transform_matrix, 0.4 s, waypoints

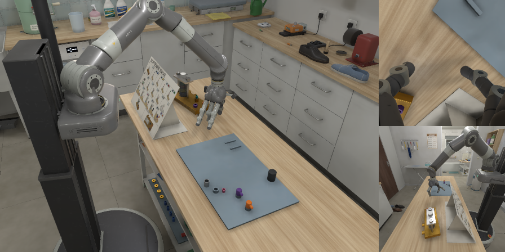R 614 218 91, -3 -3 -100, -63 -77 4, 84, tips 0 -63 176, 30 125 157, 0 45 176, -30 124 157. Base. Camera 268 -1061 936, 14 81 -57, 99 -17 0
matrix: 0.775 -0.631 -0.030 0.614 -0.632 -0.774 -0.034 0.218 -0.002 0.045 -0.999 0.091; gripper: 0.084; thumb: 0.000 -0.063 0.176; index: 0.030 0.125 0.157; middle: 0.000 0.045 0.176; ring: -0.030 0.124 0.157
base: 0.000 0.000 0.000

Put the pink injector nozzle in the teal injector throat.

matrix: 0.791 -0.611 -0.025 0.609 -0.612 -0.791 -0.031 0.128 -0.001 0.040 -0.999 0.081; gripper: 0.052; thumb: 0.000 -0.047 0.173; index: 0.030 0.124 0.157; middle: 0.000 0.026 0.160
base: 0.000 0.000 -0.001
